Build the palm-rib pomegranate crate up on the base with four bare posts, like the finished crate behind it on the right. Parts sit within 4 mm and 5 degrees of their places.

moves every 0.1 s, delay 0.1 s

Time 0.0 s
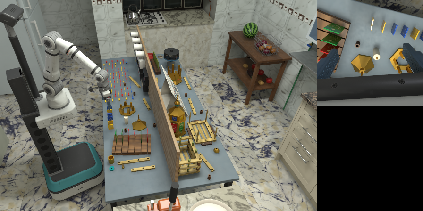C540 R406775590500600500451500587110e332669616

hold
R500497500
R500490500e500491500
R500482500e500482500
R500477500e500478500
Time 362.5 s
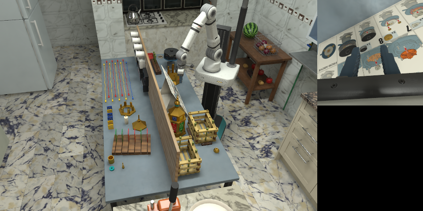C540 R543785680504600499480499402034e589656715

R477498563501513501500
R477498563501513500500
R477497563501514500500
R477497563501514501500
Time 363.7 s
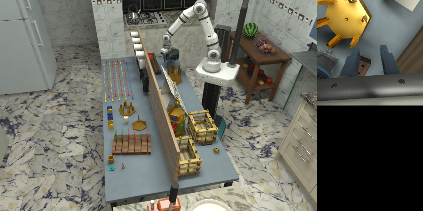C540 R515784761501600498426499433034e576659746

R475501563501515501500
R476501564502515501500
R476501564502514500500
R475502564501514500500
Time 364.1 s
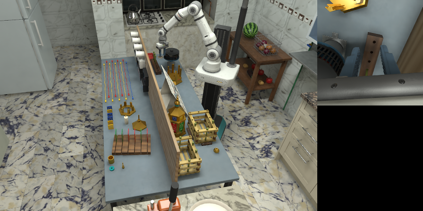C540 R505784787500600498413500451034e568666759

R475502564501514500500
R477506560501513500500
R480512554501512501500
R484520543501510501500
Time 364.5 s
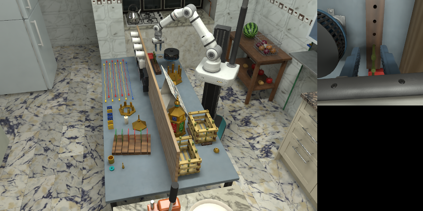C540 R495785814501600499405500470034e560677773

R489527529501506500500
R493528515501503500500
R497522506
R499513502
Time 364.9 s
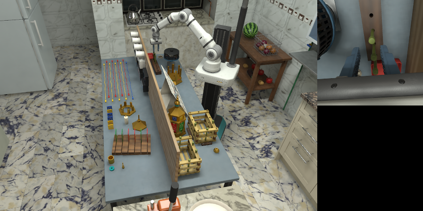C540 R490795827500600499402500480034e553688782

R500505500
hold
hold
hold
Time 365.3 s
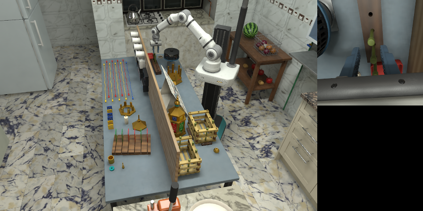C540 R489799828500600500402500480034e552690783

hold
R500507499
R500515499
R500519499
R499519499
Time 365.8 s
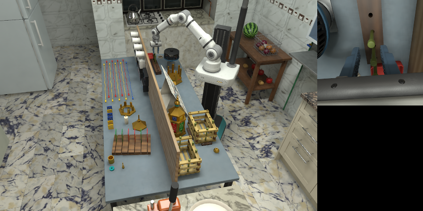C540 R489803828500600500402500480034e551692784

R500515499
R500511500
hold
R500501500
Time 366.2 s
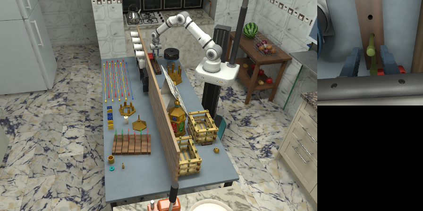C540 R489809827500600500402500480034e549694785

R500500500500501500474
hold
hold
hold
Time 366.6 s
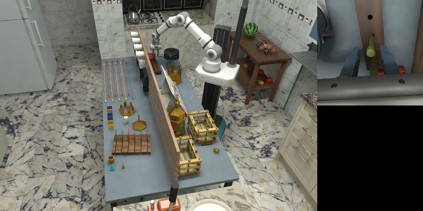C540 R489809828500600500402500481034e549695785

hold
hold
hold
hold
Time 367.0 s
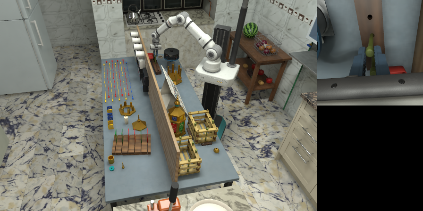C540 R489809828500600500402500481013e549695785

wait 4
R501500499
hold
hold
hold
R500488500
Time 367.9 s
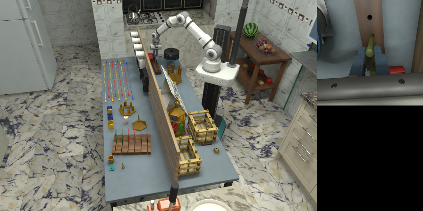C540 R489809827499600500402499481013e549694785

R500476500
R501464499
R502460496500499500500
R504458487500496500500
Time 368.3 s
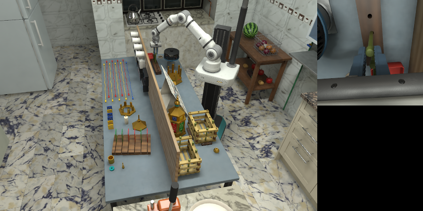C540 R489800827500600500402500481014e552690783

R508461475500494500500
R513466460500491499500
R517472448500488499500
R519478441499487500500
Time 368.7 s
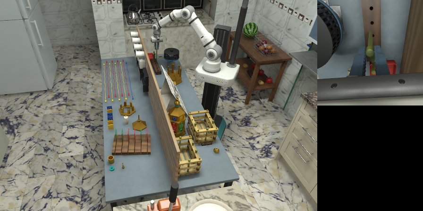C540 R493784817500600500404500472013e559677774

R520481439499486500500
R520482439499486499500
R521482439499486499500
R521483439499486499500
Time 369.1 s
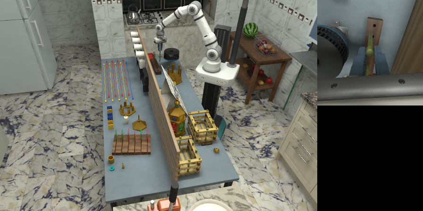C540 R502775791500600500412500453013e570664758

R521484439499486500500
R521485438499486500500
R522485438498486499500
R523487438498486499500
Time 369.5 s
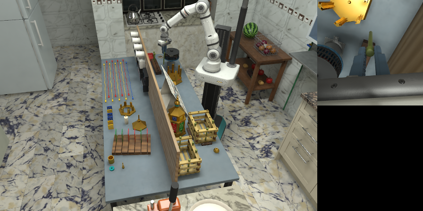C540 R511768765500600500423500436013e583656745

R523489438499486499500
R522491438499485499500
R521492437499485499500
R520495436499486499500
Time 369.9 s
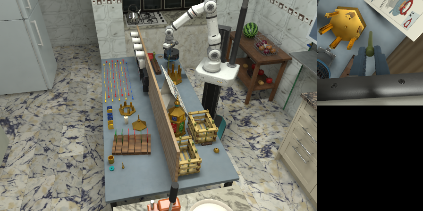C540 R522763739502600499439500421013e596652736

R519497436499486499500
R518499435499486500500
R517500435499486500500
R516501435499486500500
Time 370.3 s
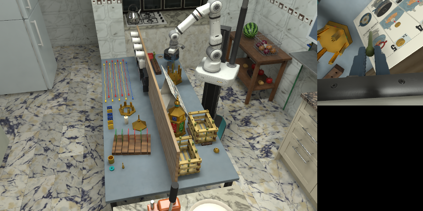C540 R530762712502600500456501410013e602651732

R515502434499486500500
R515502434499487500500
R516502434499487500500
R516502434499486500500
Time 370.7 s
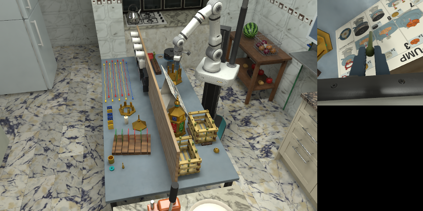C540 R538762685502600500475501403013e601652725

R516502434499486500500
R516502434499486500500
R516502434499486500500
R516503434499486500500
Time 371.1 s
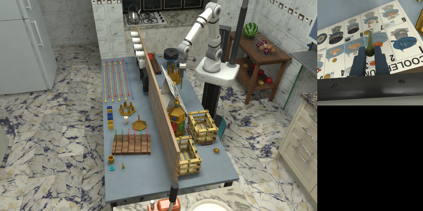C540 R545763657502600501496501400013e597654714

R515504433499486500500
R515504433499486500500
R516504434499486500500
R516504434499486501500
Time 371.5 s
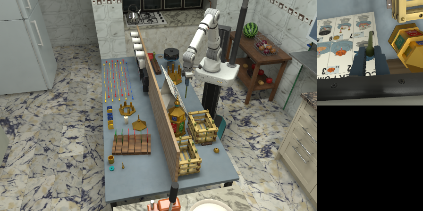C540 R552764630501600501516500401013e593660698

R516505435499486501500
R515510439500487500500
R513516447499489500500
R509523461499492500500
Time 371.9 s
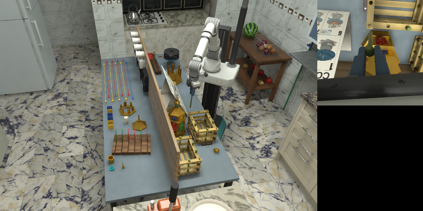C540 R559766603500600501536501407013e592670680

R506527475499495500500
R503525488
R501518495
R500509500
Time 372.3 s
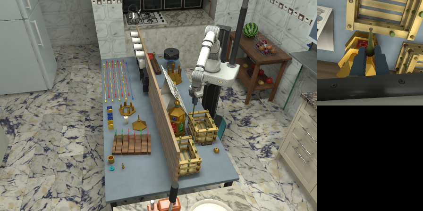C540 R562776591500600500544500410013e591679669

hold
R500500500
hold
hold
R499502500501499499500
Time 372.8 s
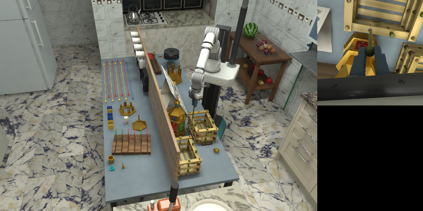C540 R562779591500600500544500410013e591680669

R499504500
R499506500501500498500
R499506500502500498500
R499505500
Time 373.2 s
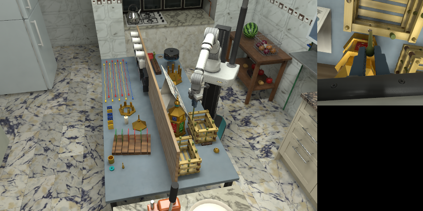C540 R562780590502600501544500410013e590681667

R499505500500500499500
R500506501
R500506501
R500505500
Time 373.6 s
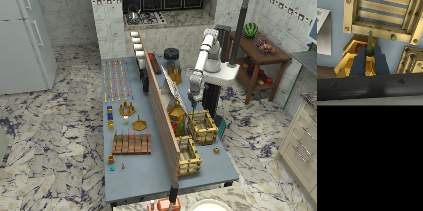C540 R562783591504600502544500410013e589683666

R500504500
R500503500
hold
hold
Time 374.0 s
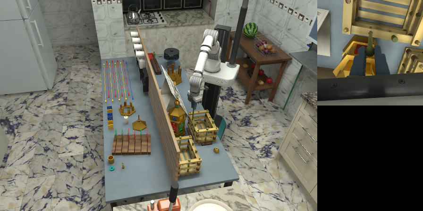C540 R562785591504600502544500410013e589684666

hold
R500508501
R500518501
R500525500
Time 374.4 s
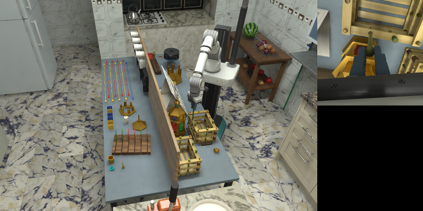C540 R562787591504600502544500410013e589684665

R500526500
R501527501
R500527501
R500527500
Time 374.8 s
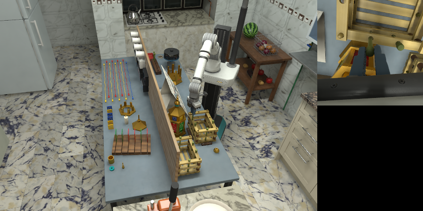C540 R562799591504600502544501410013e587689662

R500525500
R500520500
R500514501
R500506501
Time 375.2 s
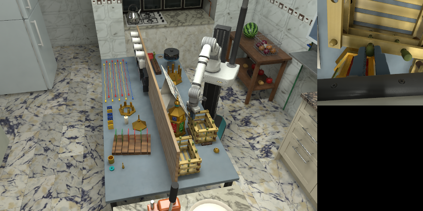C540 R562809590504600502544500410013e586694658

hold
R500503501501500500500
hold
R500500500500500500500
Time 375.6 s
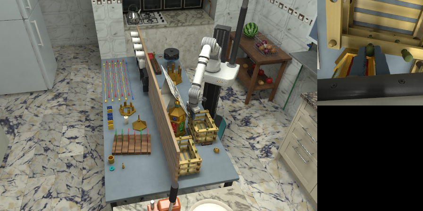C540 R562809590504600502544500410013e586695658

hold
hold
hold
R500500500500500500516
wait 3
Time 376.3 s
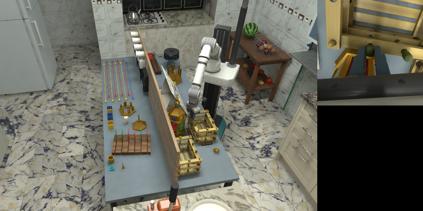C540 R562809590504600502544500410019e586694658

hold
hold
R500499501500500500504
R500491501
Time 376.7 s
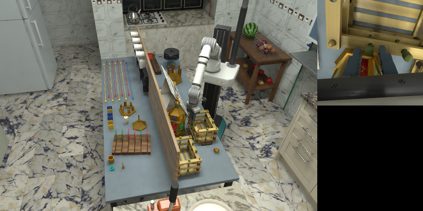C540 R562809590504600502544500410033e586695658

R500480501501500500500
R499470507501502500500
R497465514500503500500
R492468529500506500500
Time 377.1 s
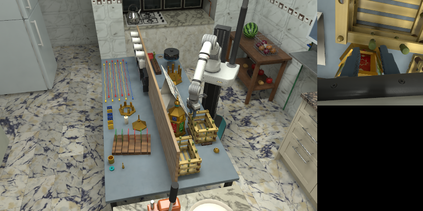C540 R561798593504600502542501409033e587687663

R489476544500509500500
R486485556500511500500
R484491562500513501500
R484494564500513501500
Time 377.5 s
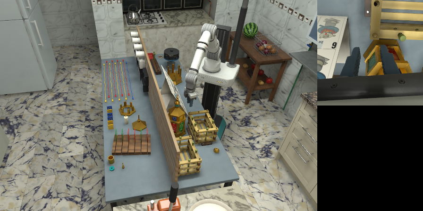C540 R556791612504600501530500405033e586677674

R484495564501513500500
R484495564501513500500
R483496564500513500500
R483495564500513501500
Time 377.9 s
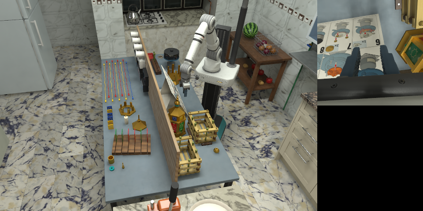C540 R548789643503600500508500400033e585664694

R483495564501513501500
R484496564501513500500
R483496564501513500500
R483496564501513501500
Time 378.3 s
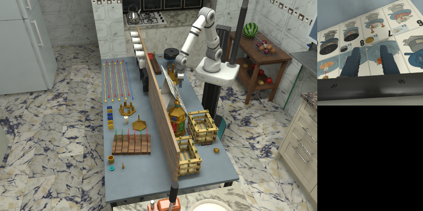C540 R541787667503600500491500400033e585660706

R483496564501513501500
R483497564501513500500
R482497564501514500500
R482497564501514500500
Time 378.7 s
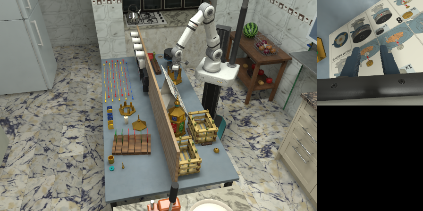C540 R534786695503600499471500404033e586656719

R482496565501513501500
R482497565501513501500
R481497564501513501500
R480498564501513500500
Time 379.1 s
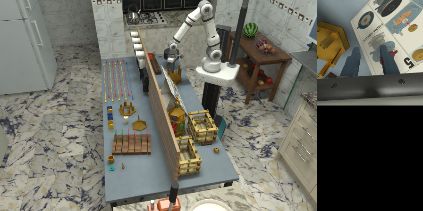C540 R527784722502600499453500412033e585655730

R479499564501513500500
R478499565501514500500
R478500564501514501500
R478501564501513501500
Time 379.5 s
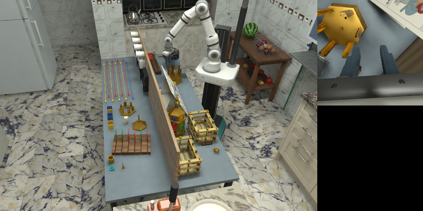C540 R518784749502600498436500423033e580657740

R477501564501513500500
R476501564501514500500
R476502564501514500500
R477502564501514500500
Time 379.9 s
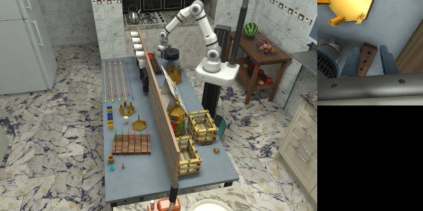C540 R509784776501600498422500438033e572662752

R477502565502514501500
R477502565502513501500
R477502564501513500500
R477503564501514500500
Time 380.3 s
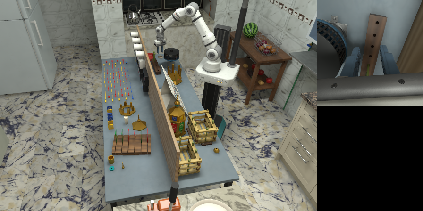C540 R499785803500600499411500455033e564670765

R477504563501514500500
R479508558501513501500
R482514552501511501500
R486522538501508500500
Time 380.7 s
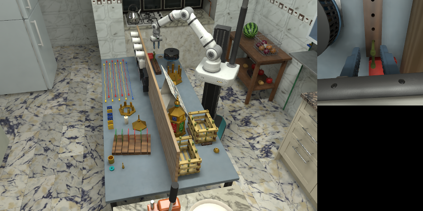C540 R490787829500600500404500474033e557683780

R491528524501505500500
R495526512
R498519505
R499510501
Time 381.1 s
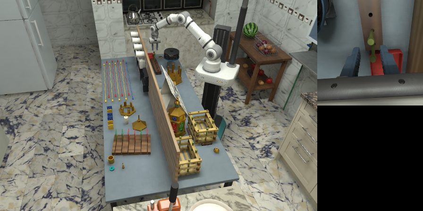C540 R487797839500600500402500480033e551695788

hold
R500500499500501500500
hold
hold
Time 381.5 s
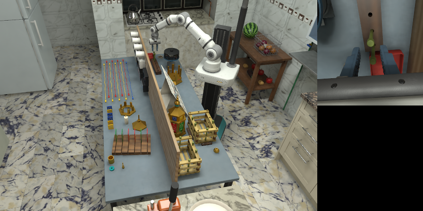C540 R487799839500600500402500481033e551696788

R500507500
R500514500
R500519500
R500519500
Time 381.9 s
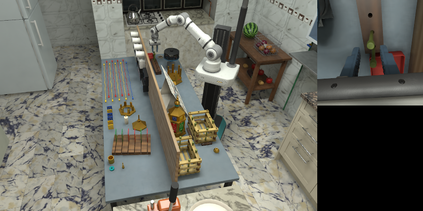C540 R487803839500600500402500481033e550698789

R500516500
R500511500
hold
hold
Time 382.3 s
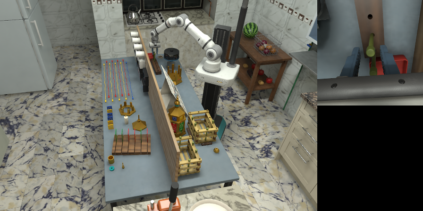C540 R487809839500600500402500481033e548701790

R500499500500499500475
hold
R500500500500500500500
hold
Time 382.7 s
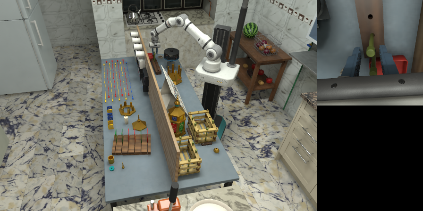C540 R487809839500600500402500480027e548702790

hold
hold
hold
hold
R500488500
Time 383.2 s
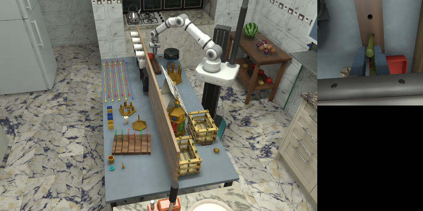C540 R487809839500600500402500480014e548701790

R500475500
R501463499
R501459496500499500500
R504459486500497500500
